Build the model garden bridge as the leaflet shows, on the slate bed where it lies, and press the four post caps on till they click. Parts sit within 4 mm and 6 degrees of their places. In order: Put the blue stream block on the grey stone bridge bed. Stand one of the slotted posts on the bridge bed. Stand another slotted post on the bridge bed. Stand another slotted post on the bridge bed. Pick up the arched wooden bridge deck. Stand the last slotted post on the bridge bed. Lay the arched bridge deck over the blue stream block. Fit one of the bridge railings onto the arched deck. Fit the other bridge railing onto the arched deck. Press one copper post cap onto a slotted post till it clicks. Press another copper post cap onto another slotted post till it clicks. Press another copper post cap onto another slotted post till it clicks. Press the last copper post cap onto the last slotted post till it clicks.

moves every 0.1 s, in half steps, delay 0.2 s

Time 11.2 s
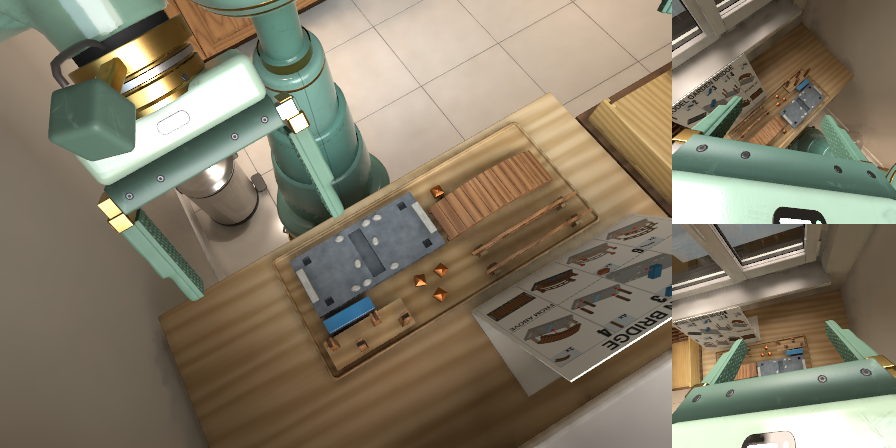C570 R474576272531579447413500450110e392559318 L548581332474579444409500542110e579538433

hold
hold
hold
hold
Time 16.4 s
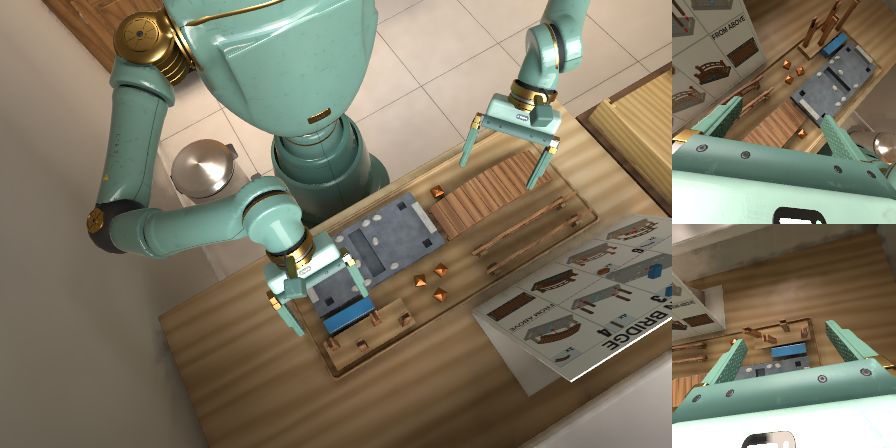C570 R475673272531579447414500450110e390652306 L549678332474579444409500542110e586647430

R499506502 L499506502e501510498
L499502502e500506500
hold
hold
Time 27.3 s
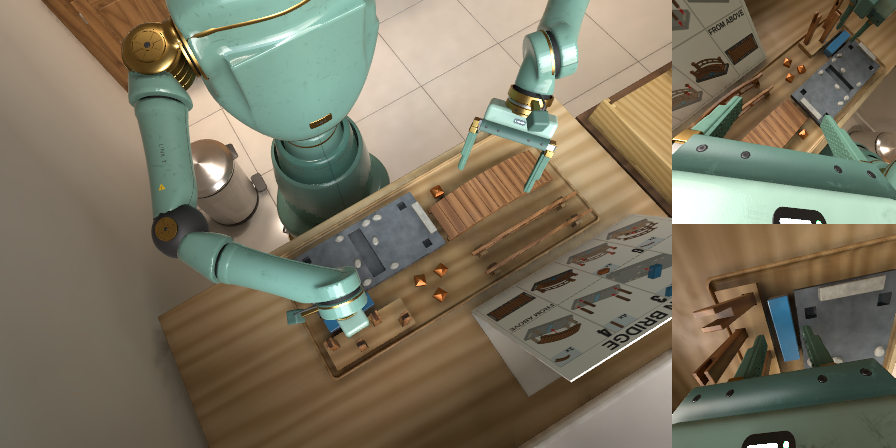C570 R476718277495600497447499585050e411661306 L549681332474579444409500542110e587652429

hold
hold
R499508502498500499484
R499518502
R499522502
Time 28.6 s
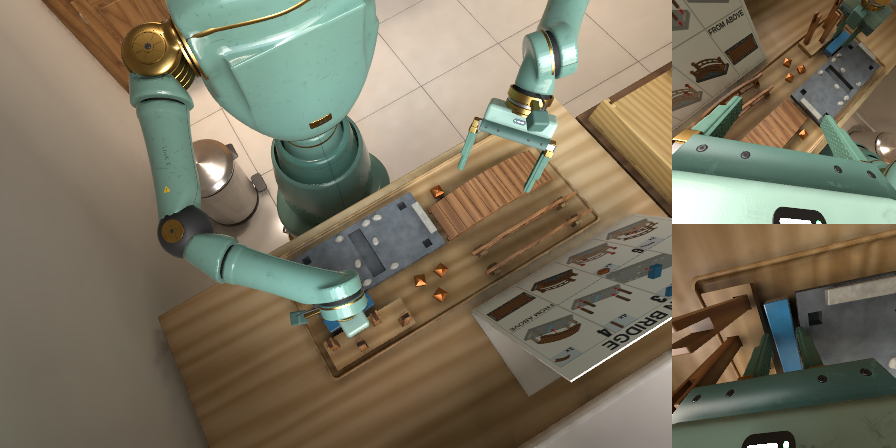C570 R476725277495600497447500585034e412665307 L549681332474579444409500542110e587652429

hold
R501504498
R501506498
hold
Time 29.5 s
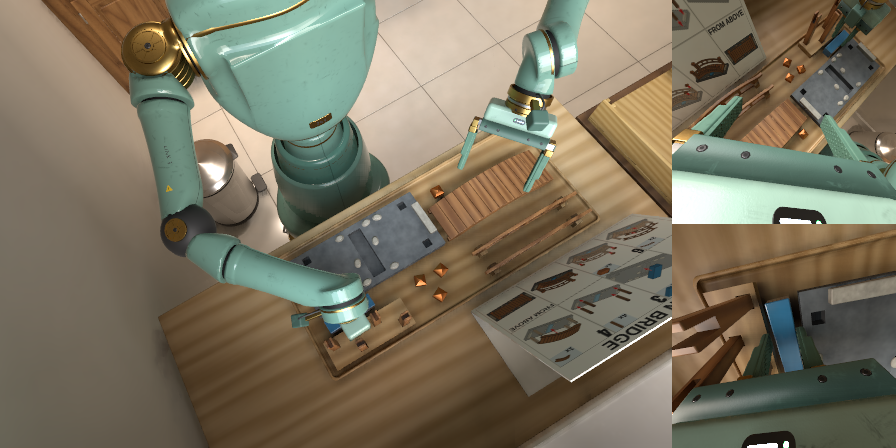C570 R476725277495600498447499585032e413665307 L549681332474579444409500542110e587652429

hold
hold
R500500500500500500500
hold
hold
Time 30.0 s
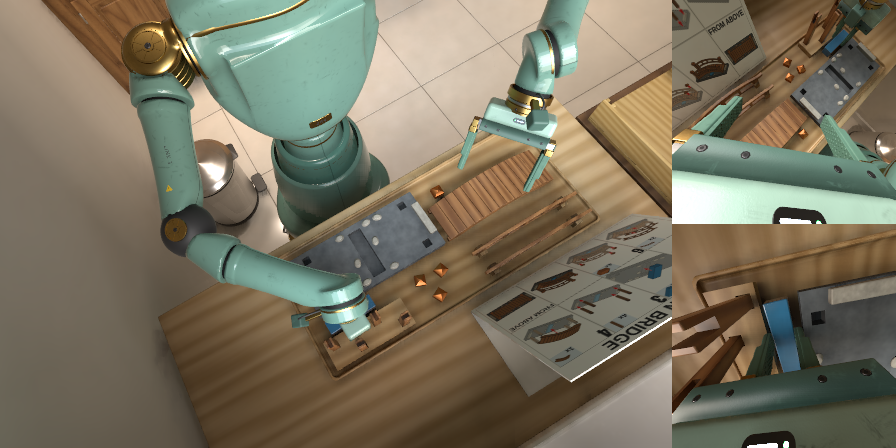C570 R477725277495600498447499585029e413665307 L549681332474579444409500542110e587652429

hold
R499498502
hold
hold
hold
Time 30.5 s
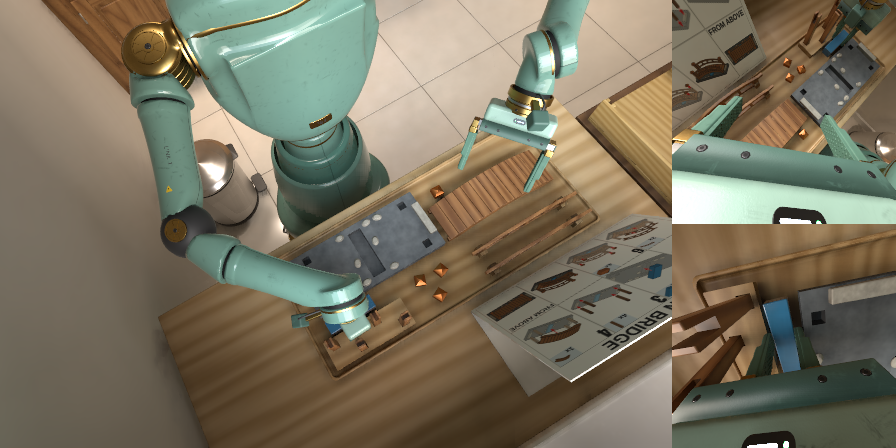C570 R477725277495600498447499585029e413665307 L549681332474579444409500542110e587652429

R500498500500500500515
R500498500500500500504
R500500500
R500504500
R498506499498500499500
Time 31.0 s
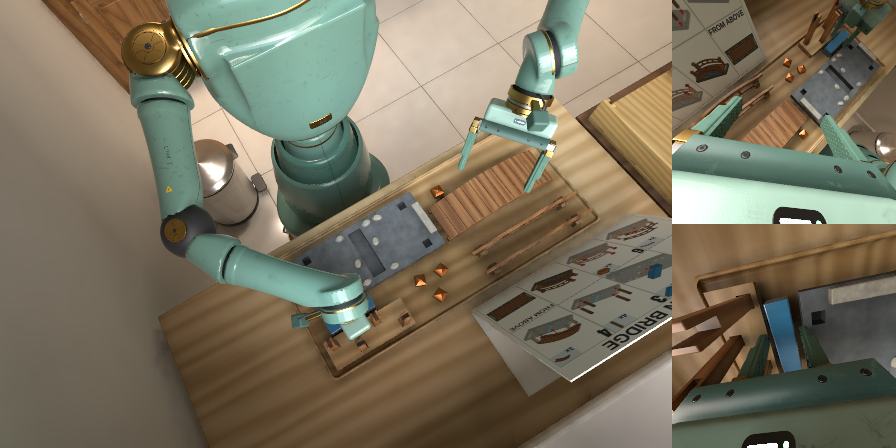C570 R477725277495600498447499585034e413665307 L549681332474579444409500542110e587652429

hold
R500500500
R500500500500500500466
hold
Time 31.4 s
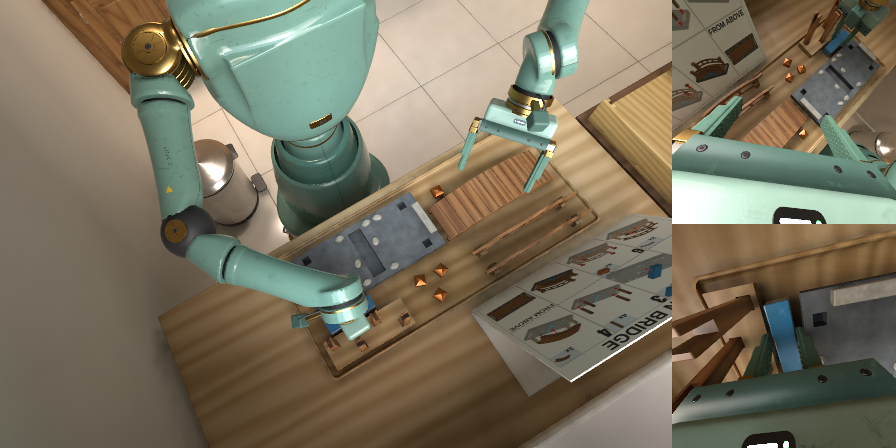C570 R476726276496600497447500585033e413665307 L549681332474579444409500542110e587652429

hold
hold
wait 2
R499472502
R501446503
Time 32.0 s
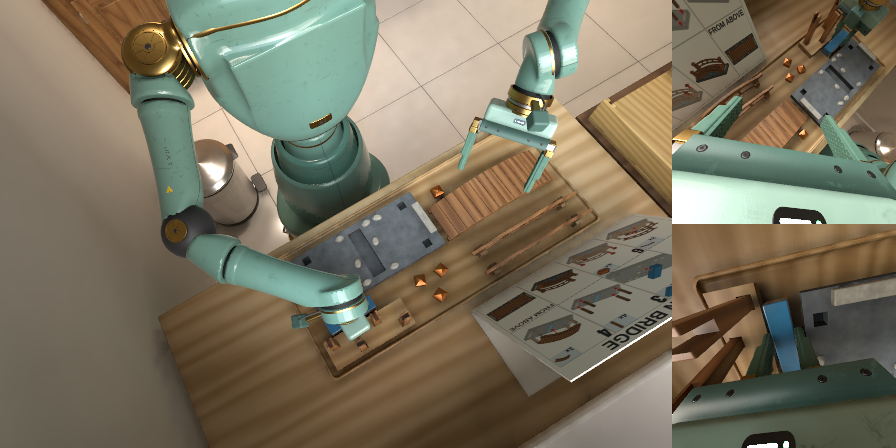C570 R477726276496600497447500585029e413665307 L549681332474579444409500542110e587652429

R504442509500492500500
R504452516502480501500
R507470523504472500500
R510486527504466500500
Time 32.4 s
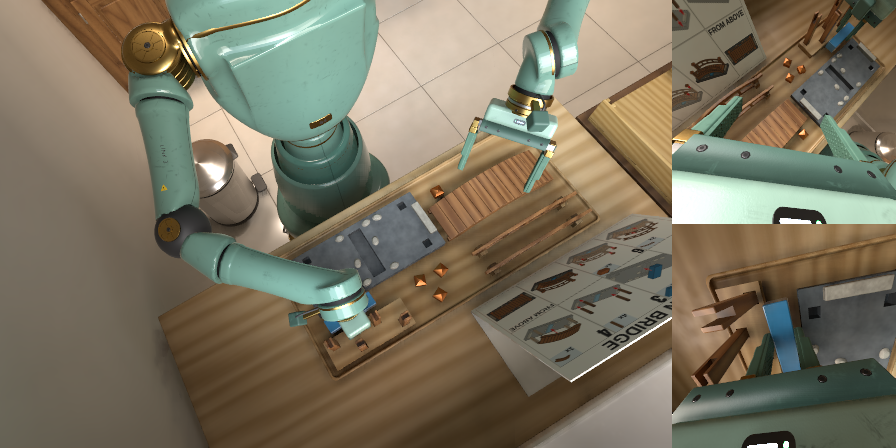C570 R477718277496600497445500584029e412661306 L549681332474579444409500542110e587652429

R511494528503464502500
R510494529503464502500
R509496528503466502500
R509496528503466502500
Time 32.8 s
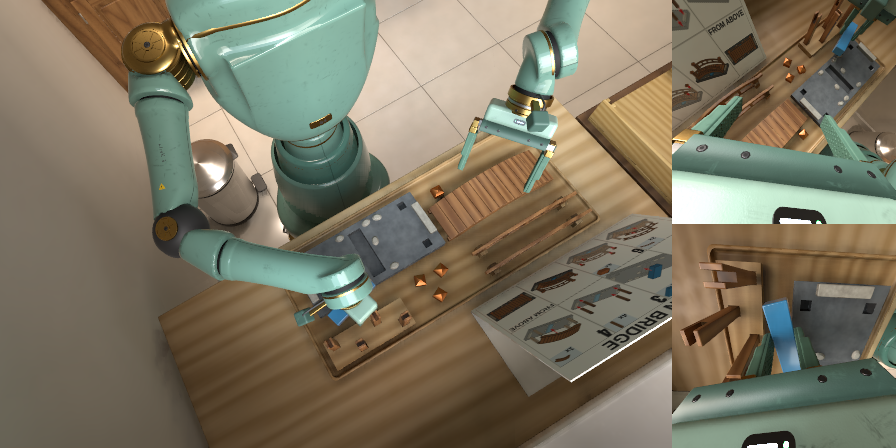C570 R479714282495600499426497567029e413660306 L549681332474579444409500542110e587652429

R510496529503464502500
R510496529502464504500
R509498528502466504500
R509498528502466504500
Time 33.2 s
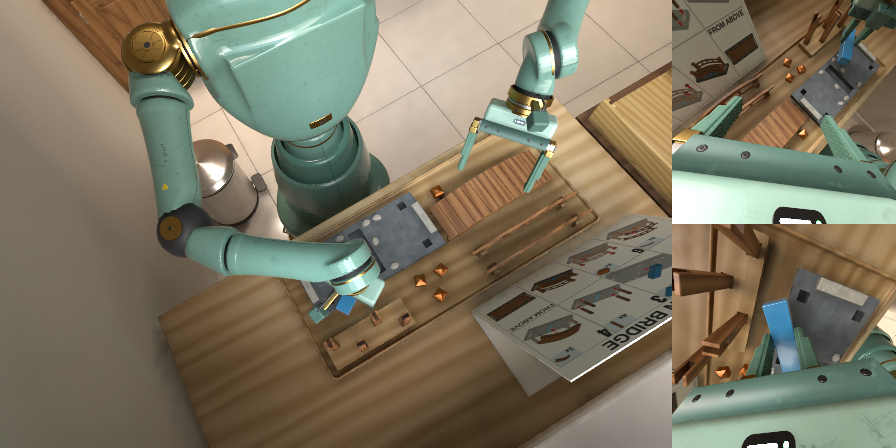C570 R481713289494600500411494545029e414661306 L549681332474579444409500542110e587652429

R510498529502464504500
R509498528502464504500
R509498528502466504500
R509498528502466504500
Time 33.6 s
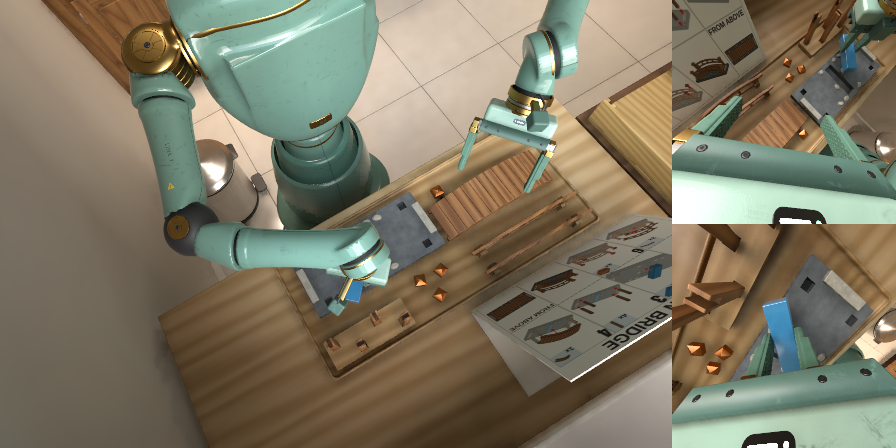C570 R483713295491600499402491519029e417661307 L549681332474579444409500542110e587652429

R510498527502466504500
R510498527501464503500
R509500528500464504500
R509500528500466504500
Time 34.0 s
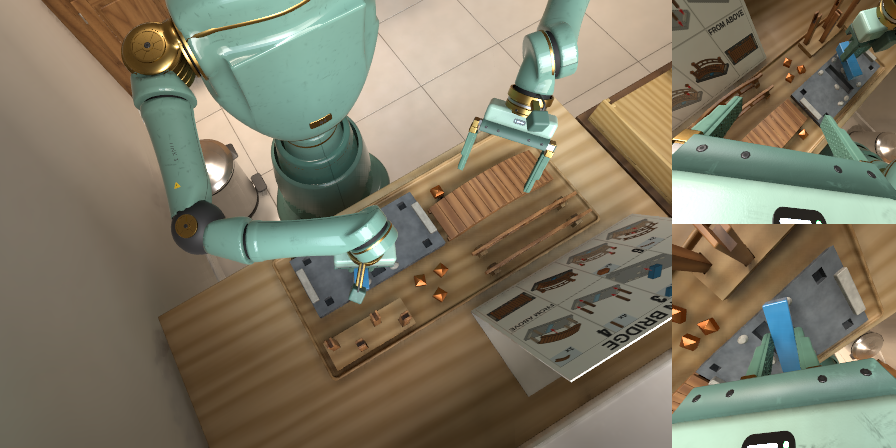C570 R485713301488599498401488492029e419662308 L549681332474579444409500542110e587652429

R510500527500466504500
R509500524500466504500
R508502521501472503500
R506502517501478503500
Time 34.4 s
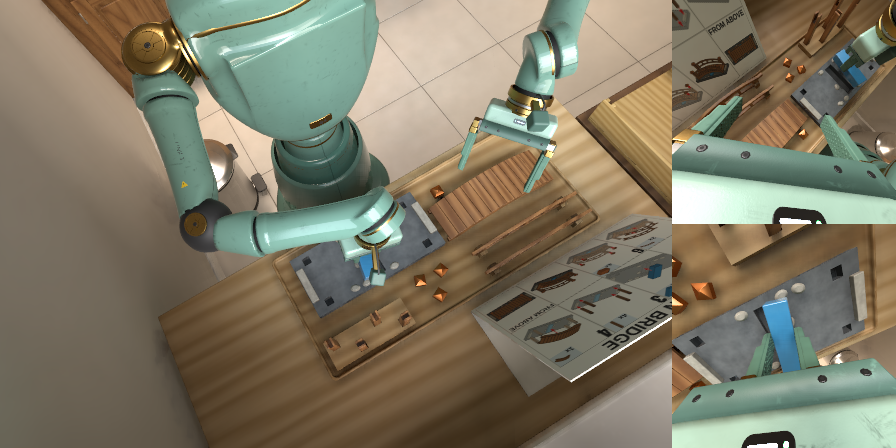C570 R487713307486599494407485465029e423663309 L549681332474579444409500542110e587652429

R503510511499488502500
R500516504500496500500
R499512502
hold
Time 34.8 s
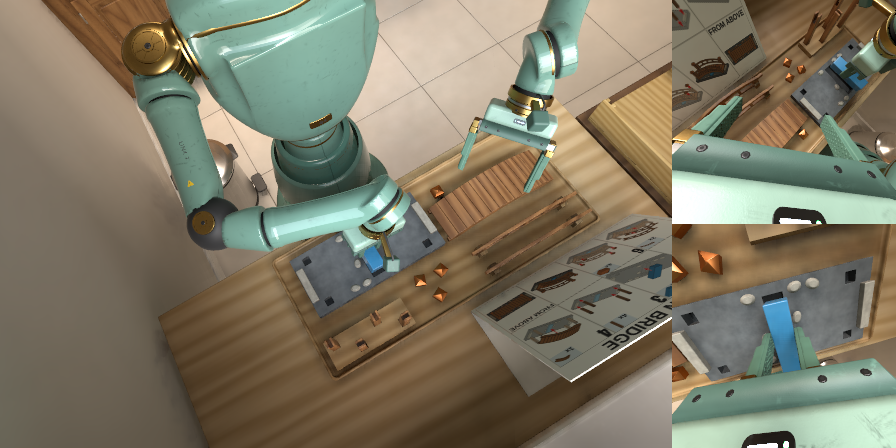C570 R489715310485598491415483450029e425665310 L549681332474579444409500542110e587652429

hold
hold
hold
R501504498
R504508498497502501500
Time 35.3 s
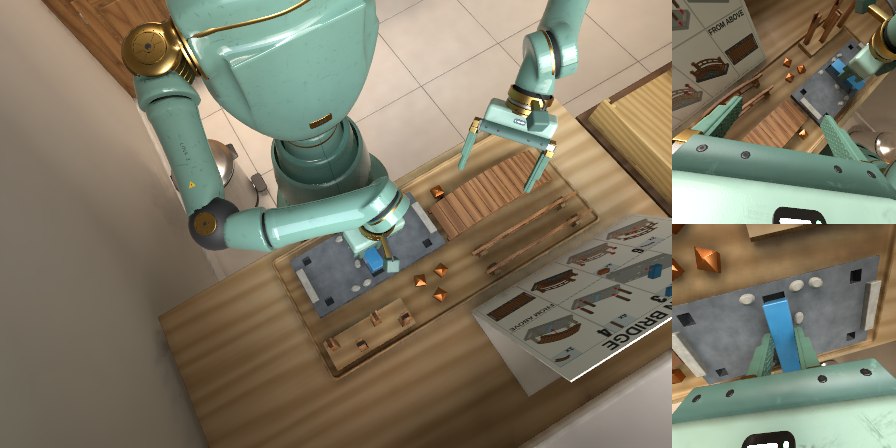C570 R489717310485599492415483450029e424666310 L549681332474579444409500542110e587652429

R503512499
R502512501
R504508500
R505504499
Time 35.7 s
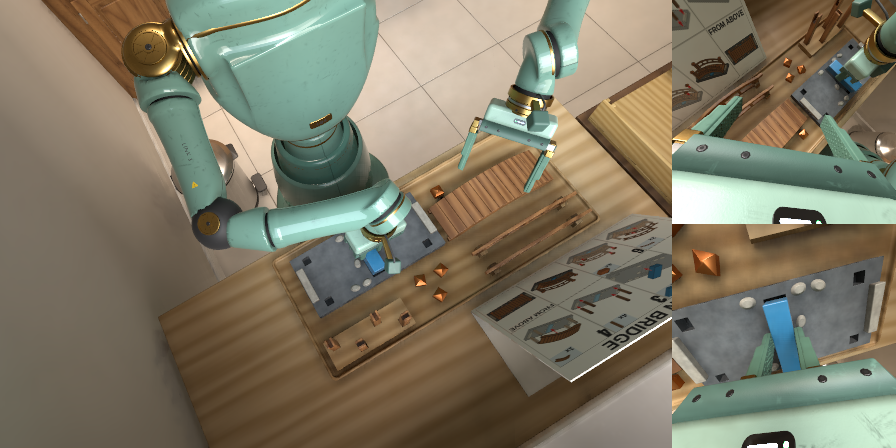C570 R489719310485598491415482451029e425667311 L549681332474579444409500542110e587652429

R503502499501500494500
R500504500503500488500
R498506499504500481500e467532501
R496506500505500480500
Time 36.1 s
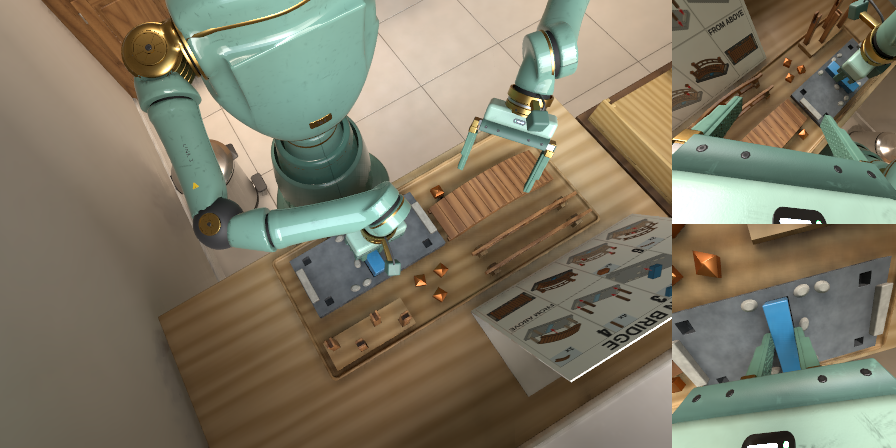C570 R490720310488599492414485451029e425669312 L549681332474579444409500542110e587652429

R496508500505500484500
R497508501502500489500
R497512501
R497514501501500498500
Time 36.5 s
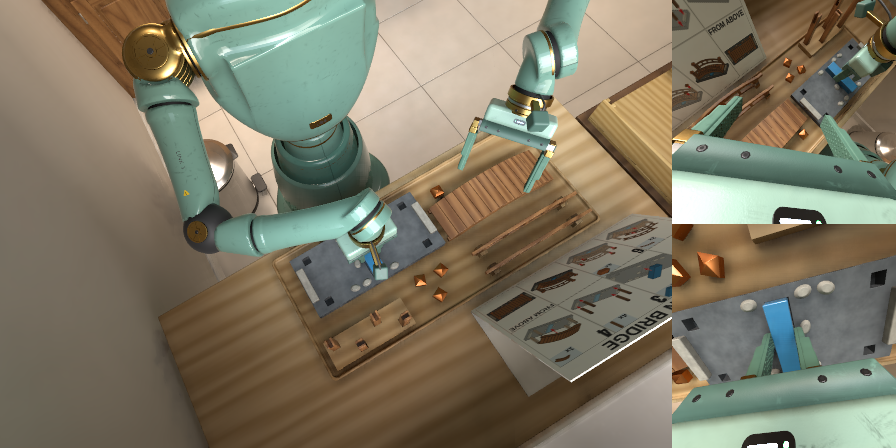C570 R489722309500600495413498451029e418675312 L549681332474579444409500542110e587652429

R497510501
hold
hold
hold
R497506501500500500514
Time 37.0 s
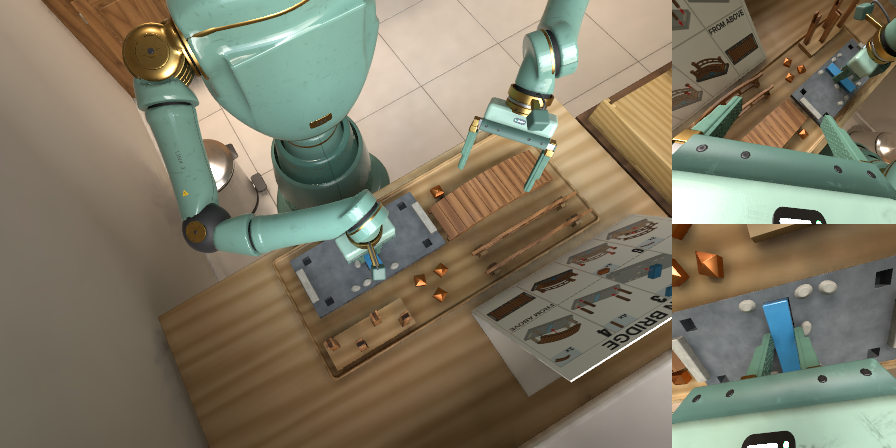C570 R489724310502600495413499451029e416677312 L549681332474579444409500542110e587652429

R497504501500500500505
R497502501503500499500
R497498501501500498500
R498482496497500498500
R500460488491500495507
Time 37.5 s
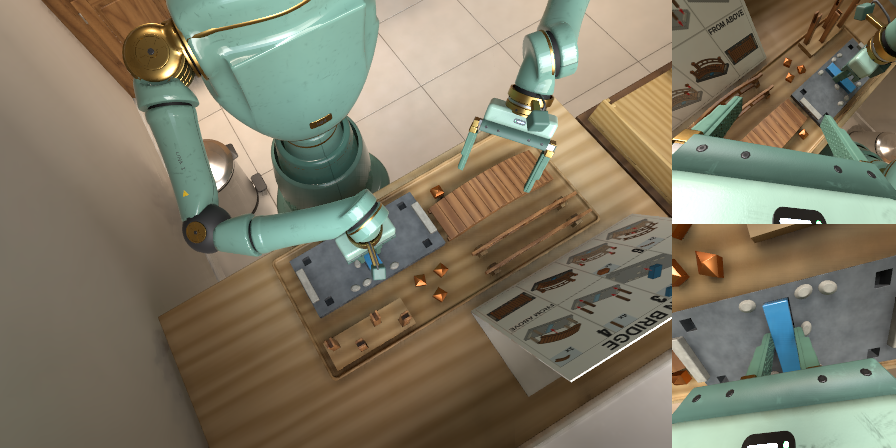C570 R489724310502600495413499451030e416677312 L549681332474579444409500542110e587652429

R507438481481500489500
R514426469472500485500
R521424457470500484500e498476492
R525432447471500483500
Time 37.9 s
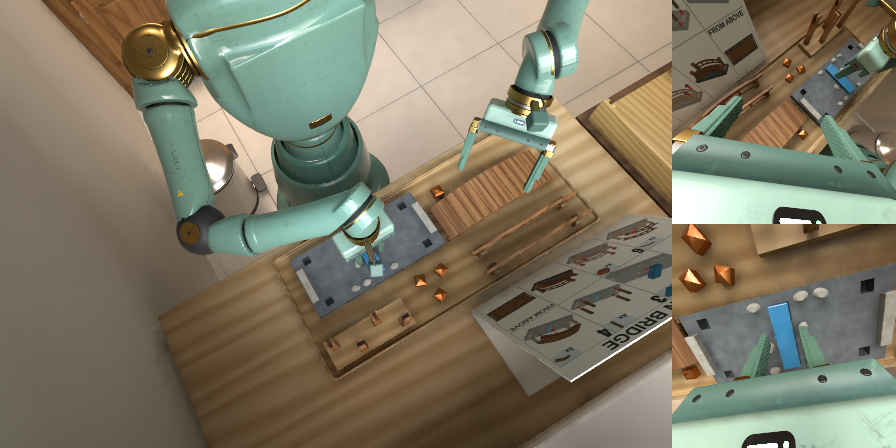C570 R490716307507599487413500450040e415673310 L549681332474579444409500542110e587652429

R528440438469500482500
R533450429466500482500
R535464426468500483500
R535474423468500483500
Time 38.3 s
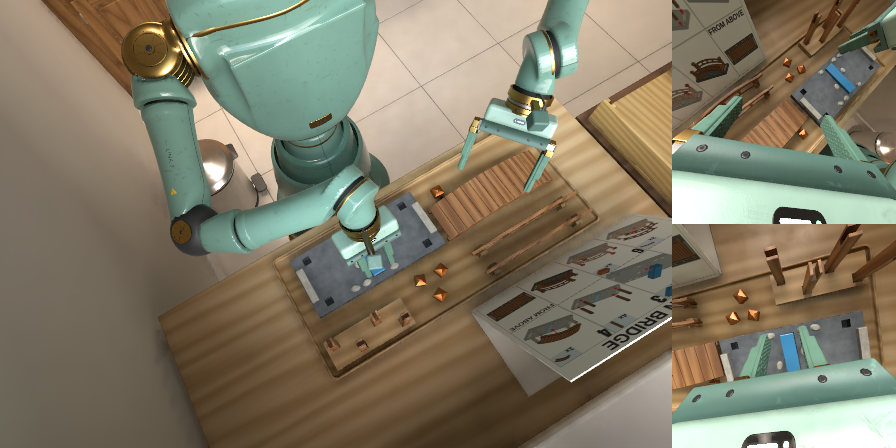C570 R496700295520592465413500451040e415669309 L549681332474579444409500542110e587651429

R530486430473498484500
R524498449478498487500
R513510470486500492500
R504518493
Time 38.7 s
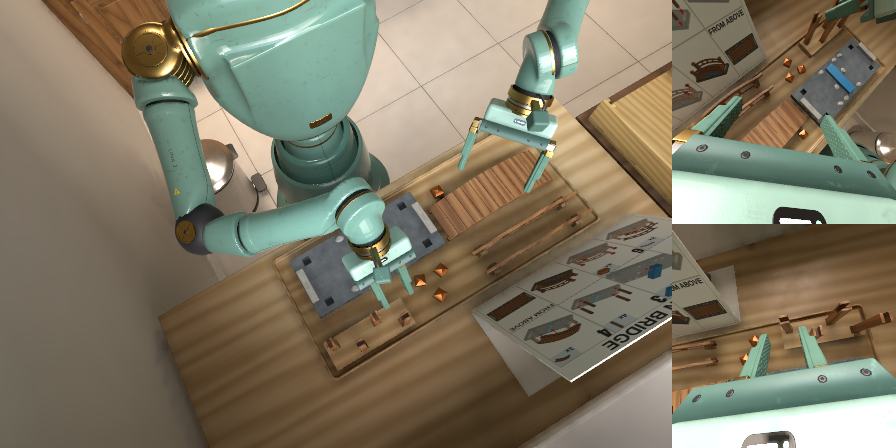C570 R503694279531579446413500450040e417670310 L549681332474579444409500542110e587651429

R500514500
hold
hold
hold
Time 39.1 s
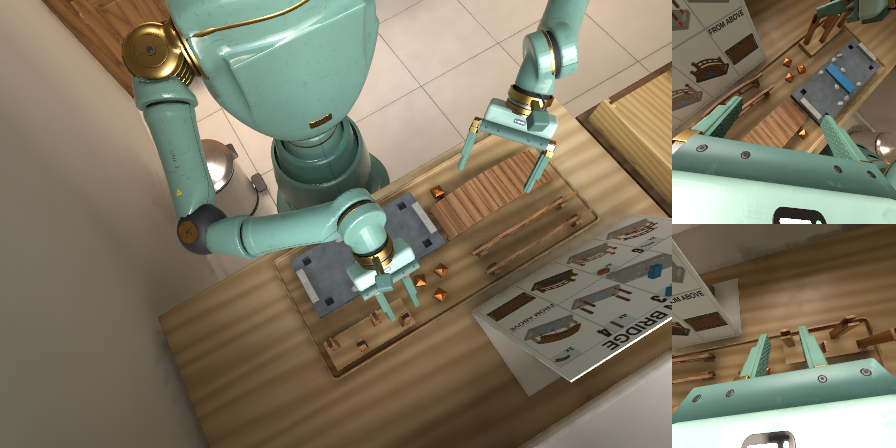C570 R505697275533574442413500450040e416672310 L549681332474579444409500542110e587651429

R499500502
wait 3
R505518496500500500488 L514496508
R509536489 L529494517
R508542486 L539500521
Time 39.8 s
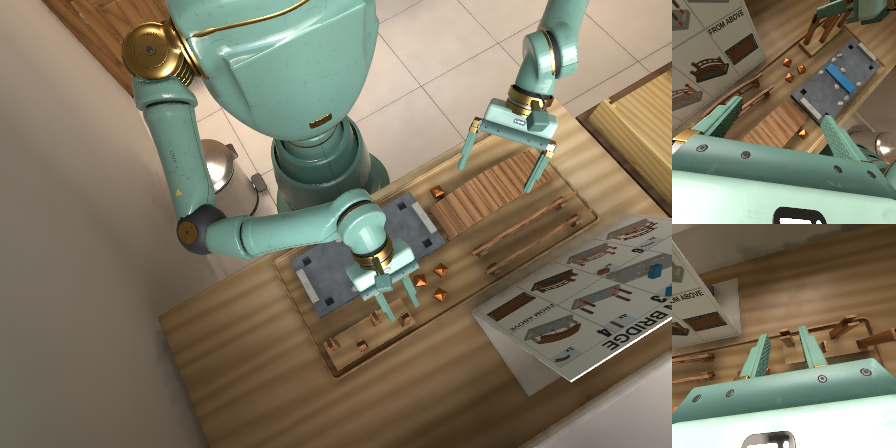C570 R505698275533574442413500450038e416672310 L549681332474579444409500542110e587651429

R507540485 L539508521
R504536489 L528514515
R505528491 L517516510
R503516495 L509510505
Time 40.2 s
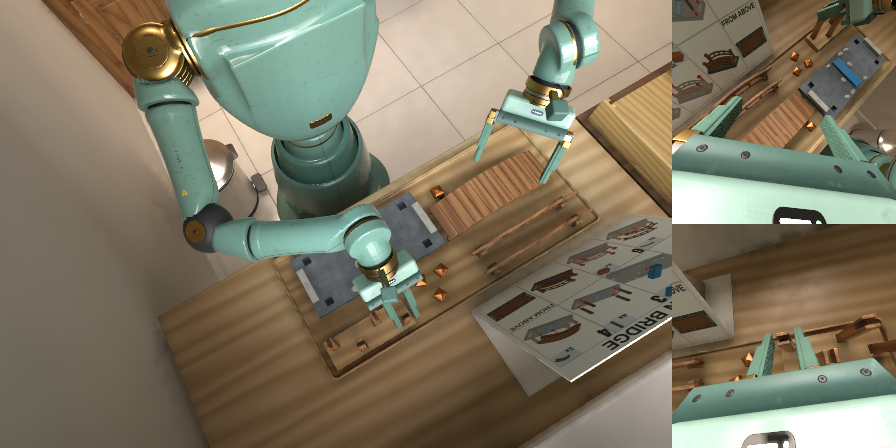C570 R507707272533574442413500450028e417675312 L557682337474579444409500542110e587651436

hold
R499500502
R499500502500500500472
hold
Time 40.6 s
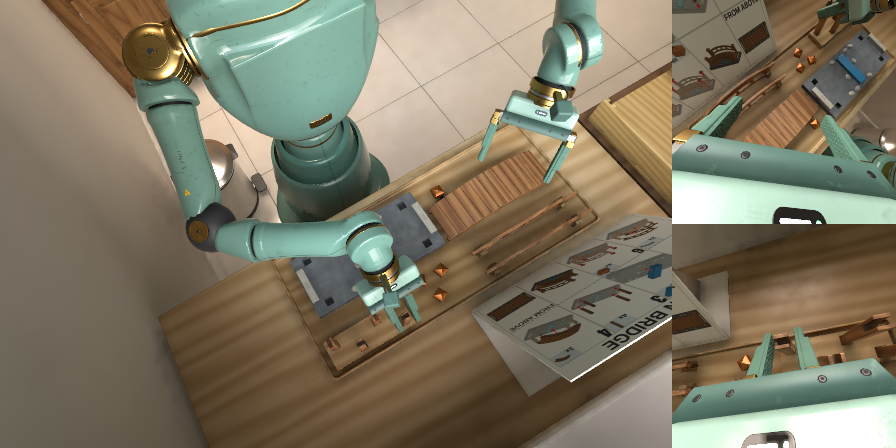C570 R508710271533574442413500450028e418676313 L559684337474579444409500542110e587651438

L499498502
hold
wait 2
R499472502
R502450508
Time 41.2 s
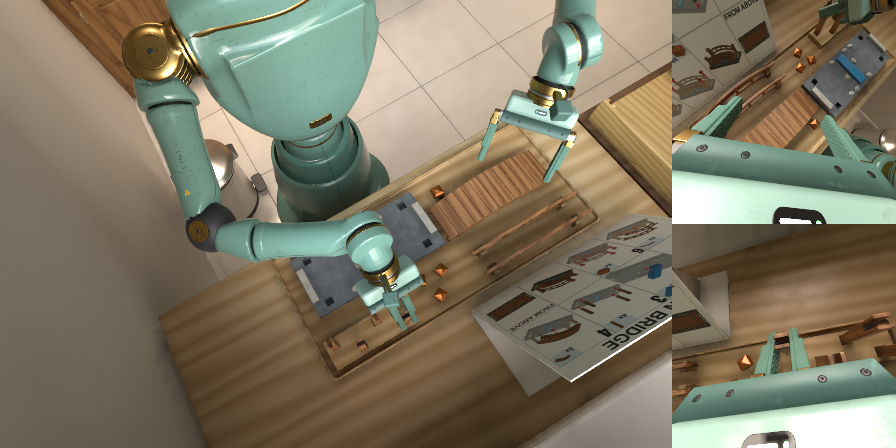C570 R508710271533574442413500450015e418676313 L559683337474579444409500542110e587651438

R514452539508502498500
R526466574514502497500
R532480591516500496500
R536490599516500496500
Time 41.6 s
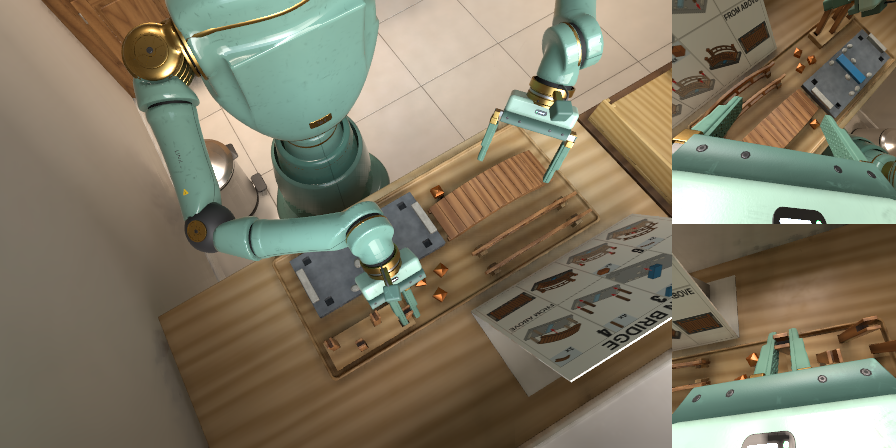C570 R509703275534575444413502450015e420674312 L559683337474579444409500542110e587651438

R537496597516502496500
R535500593516502496500
R528504582516500496500
R520508563513500498500
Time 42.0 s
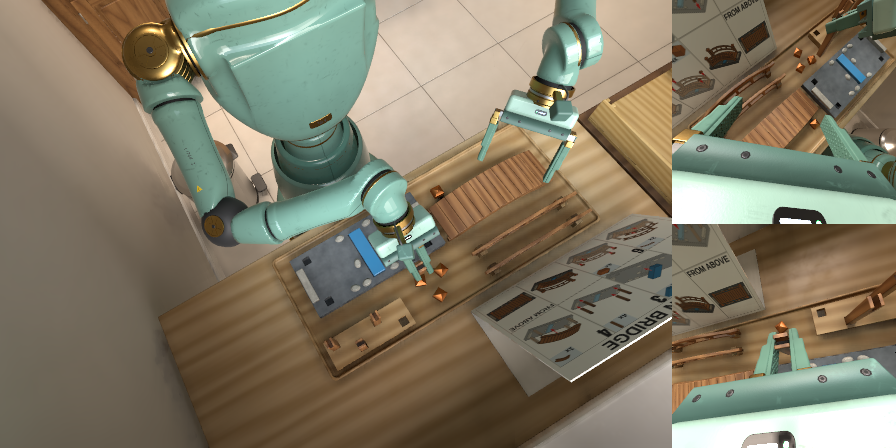C570 R517700296536580453413511452015e427675315 L559684337474579444409500542110e587651438

R512514535505500499500
R504518512
R500512500
R498504499
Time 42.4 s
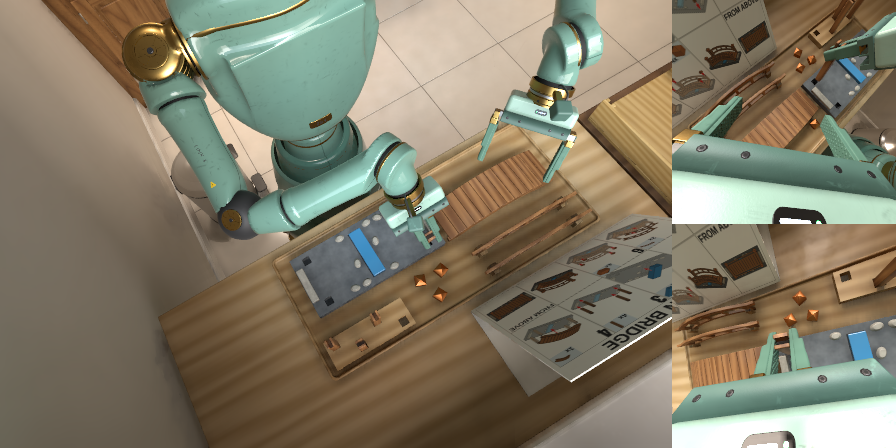C570 R521702309538583460413517453015e433677318 L559683337474579444409500542110e587651438

hold
R499500502
hold
hold
hold
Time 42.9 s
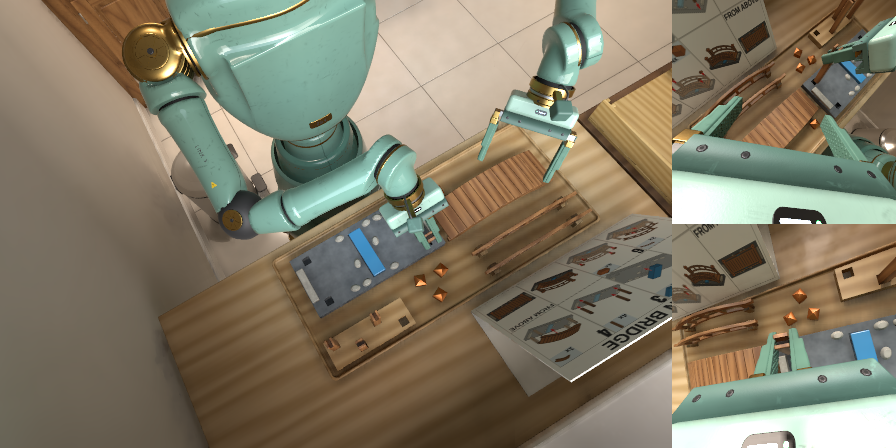C570 R522704309538583460413517453015e432678319 L559683337474579444409500542110e587651438

R501504498
R504508498499502502500
R503512499
R500512500
R497510498
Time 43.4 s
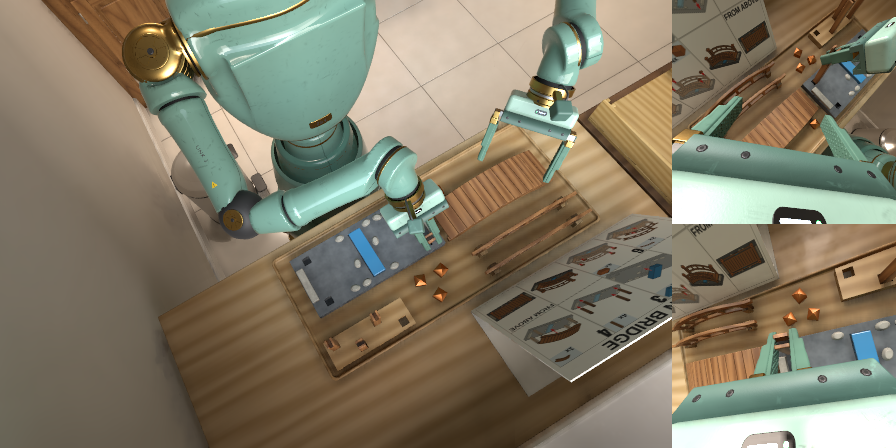C570 R522705309537584459413516454015e433678319 L559683337474579444409500542110e587651438

R497504493
R499502497497500501500
R499500502492500502500
R502500508484498504500
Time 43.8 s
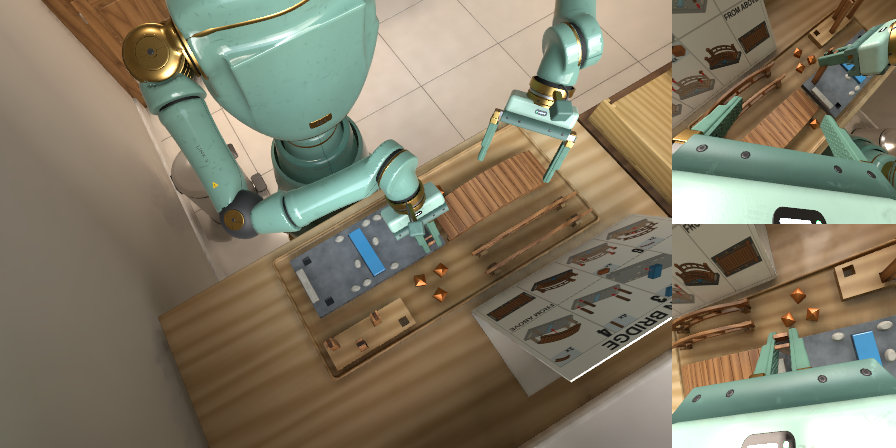C570 R522707308537584459413516454015e432679319 L559683337474579444409500542110e587651438

R503502511478498506500
R503502514477498507500
R505502515477500507500
R503504514483500506500
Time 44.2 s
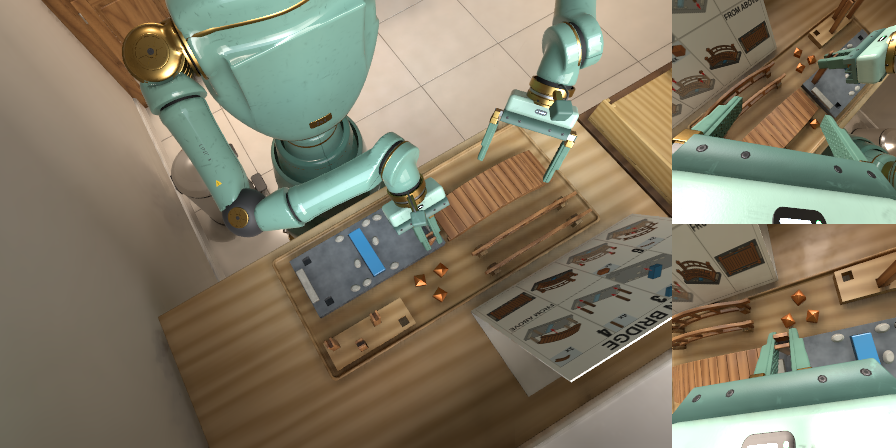C570 R522707310535580451413509452016e434679320 L559683338474579444409500542110e587651438

R502506508489498503500
R501510505
R500514504500500500500
R500510504
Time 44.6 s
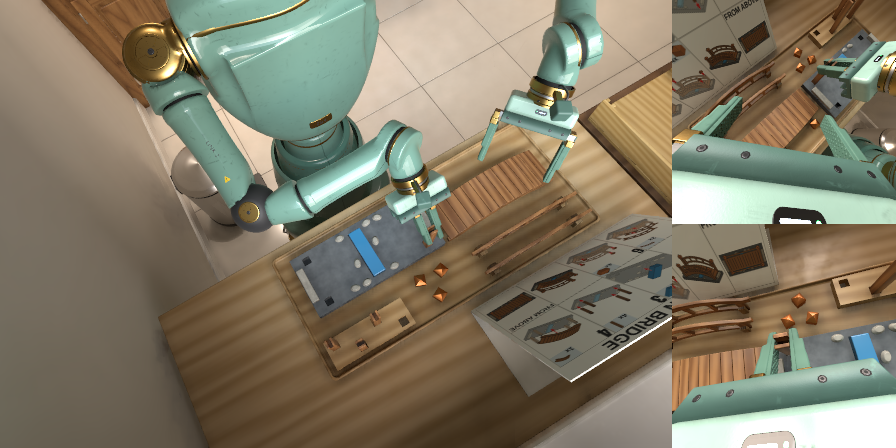C570 R523708312533574441413499451015e437680322 L559684337474579444409500542110e587651438

hold
R499502502
hold
R499502502502500501514
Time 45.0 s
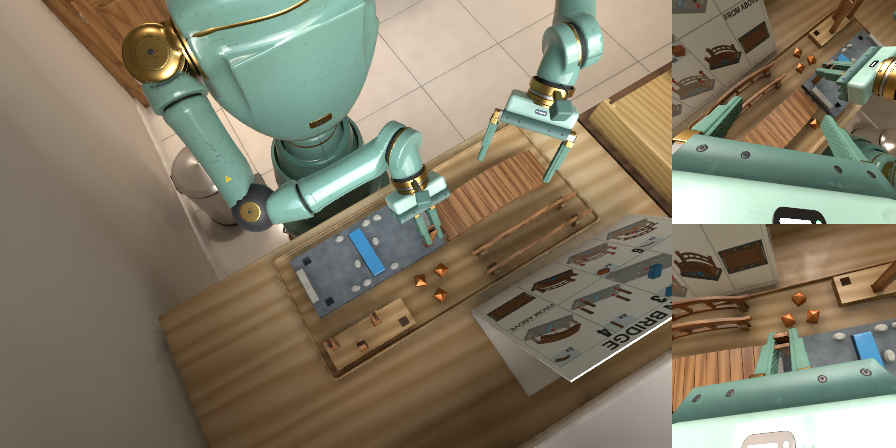C570 R523710313533573440413499451015e437680323 L559683337474579444409500542110e587651438

hold
R499500502
R500496500
R500492500
R499474502
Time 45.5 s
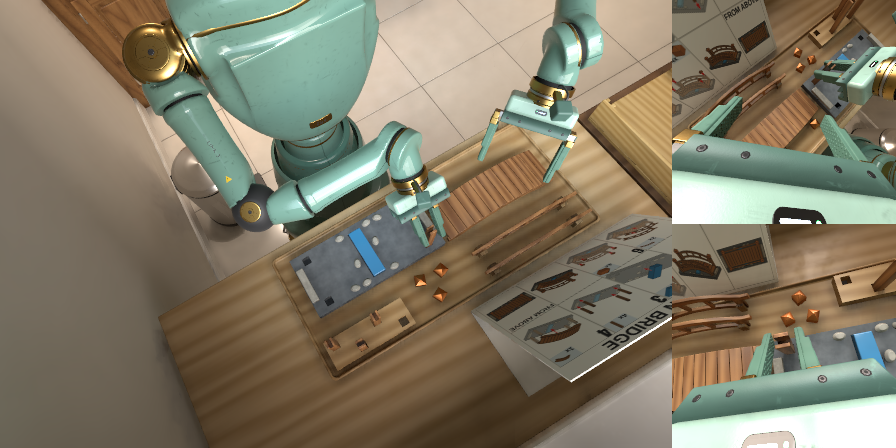C570 R523710313532574441413498451029e437681323 L559684337474579444409500542110e587651438

R499450502
R498426499
R492416490500500500510
R470442464e478486478
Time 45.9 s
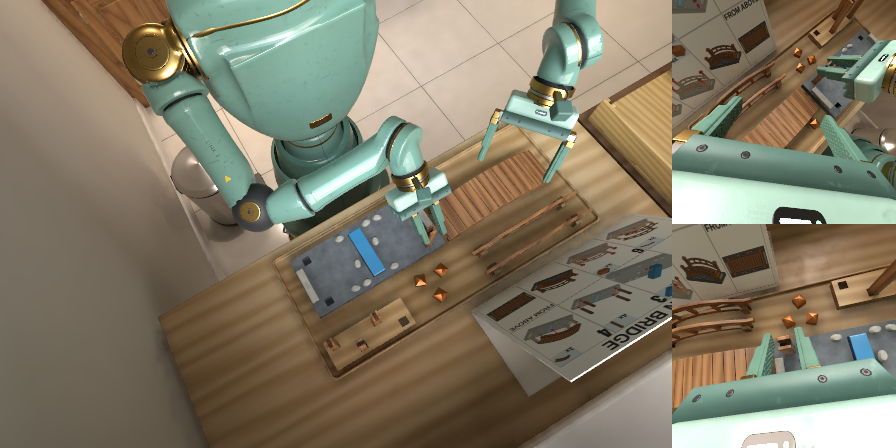C570 R523704313532574441413499451029e438679322 L559684337474579444409500542110e587651438

R446472435
R435492422
R436496420
R436498420501500498500
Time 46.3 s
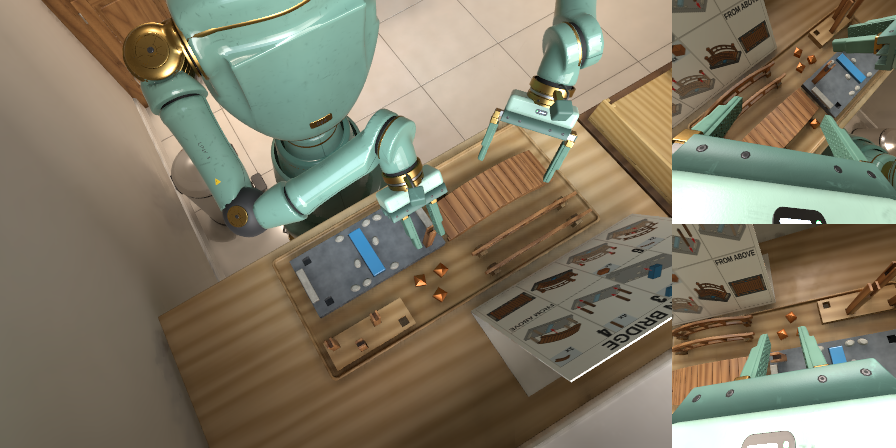C570 R517692305532574441413499451039e433675317 L559684338474579444409500542110e587651438

R433502421
R432502419
R435502422
R437504423
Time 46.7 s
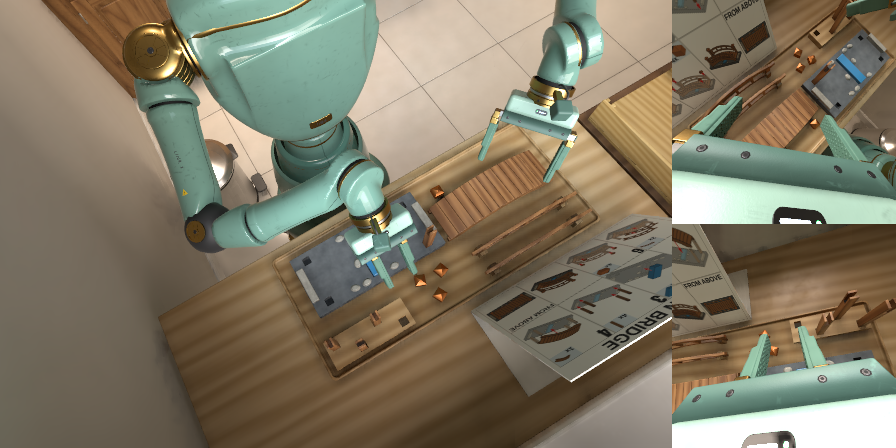C570 R503692287533574442413500450039e416674311 L559683338474579444409500542110e587651438

R439506426
R446508438
R457510451
R477516472
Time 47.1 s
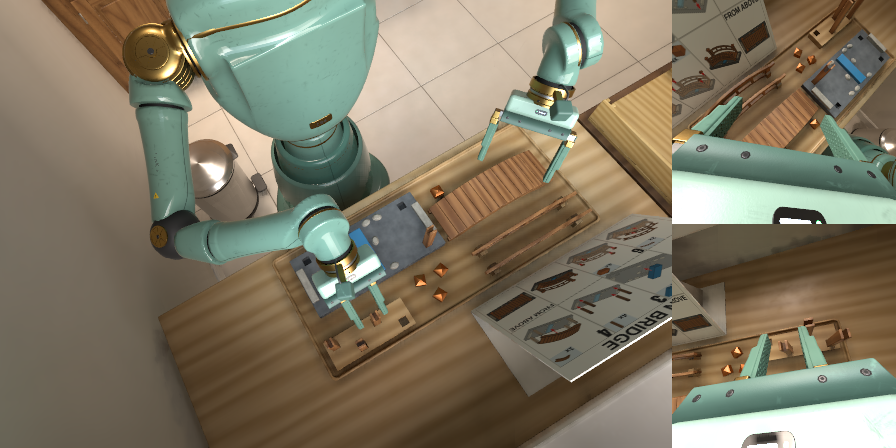C570 R489693270533574442413500450039e402673309 L559683337474579444409500542110e587651438

R493518491
R499512502
R499504502
hold
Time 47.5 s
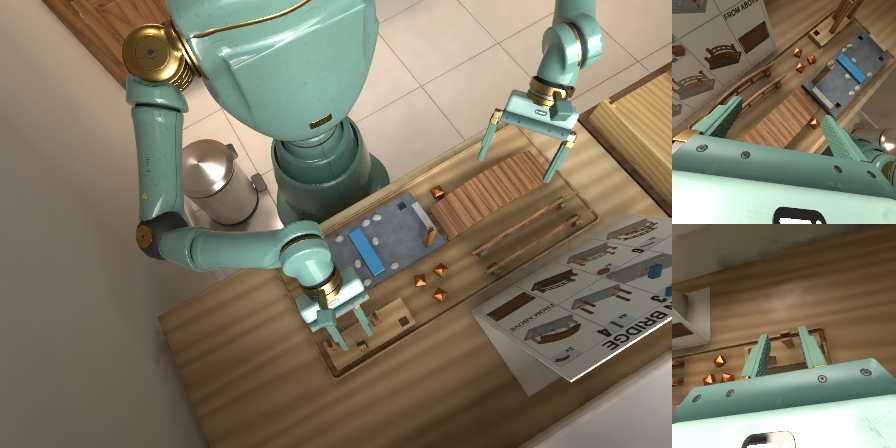C570 R484696263533574442413500450039e397674309 L559684337474579444409500542110e587651438

hold
hold
R505518496501502498488
R506536490
R507542488500502500500
